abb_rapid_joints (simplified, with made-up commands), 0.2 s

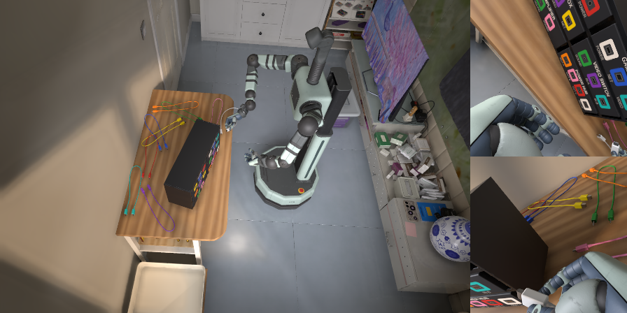R joints 77 30 64 111 -9 49 7, 507 50 111, 30 91 -28, 83 -40 -40, 3, tips 13 28 104, 13 49 105, 6 38 55, -8 36 48. L joints 154 38 -41 120 -43 -22 51, 416 305 219, 27 -95 -19, -43 -29 86, 24, tips 12 -21 104, 18 -58 106, 3 -57 105, -10 -58 102. Torso joints 715. Base. Camera 634 1270 1658, -8 -54 -83, -100 7 5
T_ROB_R: MoveAbsJ [76.8,30.1,64.5,111.0,-9.3,49.0,7.2], v10, fine, tool0;
T_ROB_R: g_MoveTo 2.6;
T_ROB_R: Set_thumb [12.9,28.2,103.9];
T_ROB_R: Set_index [13.4,49.1,104.5];
T_ROB_R: Set_middle [5.6,37.6,54.7];
T_ROB_R: Set_ring [-8.3,35.7,48.4];
T_ROB_L: MoveAbsJ [154.4,37.7,-41.0,120.2,-43.1,-22.1,51.3], v10, fine, tool0;
T_ROB_L: g_MoveTo 23.6;
T_ROB_L: Set_thumb [12.4,-21.4,104.1];
T_ROB_L: Set_index [17.6,-57.9,105.6];
T_ROB_L: Set_middle [3.5,-57.3,105.0];
T_ROB_L: Set_ring [-10.4,-57.8,102.2];
Set_torso [714.8];
Set_base [0.0,0.0,0.0];

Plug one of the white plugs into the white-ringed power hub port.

T_ROB_R: MoveAbsJ [71.6,25.3,68.9,109.6,-11.5,55.8,15.6], v150, fine, tool0;
T_ROB_R: g_MoveTo 0.0;
T_ROB_R: Set_thumb [12.9,33.0,102.8];
T_ROB_R: Set_index [13.6,44.8,103.6];
T_ROB_R: Set_middle [5.5,37.7,54.8];
T_ROB_R: Set_ring [-8.3,35.0,49.0];
T_ROB_L: g_MoveTo 23.5;
T_ROB_L: Set_thumb [12.6,-21.1,104.1];
T_ROB_L: Set_index [17.6,-57.8,105.6];
T_ROB_L: Set_middle [3.5,-57.5,105.1];
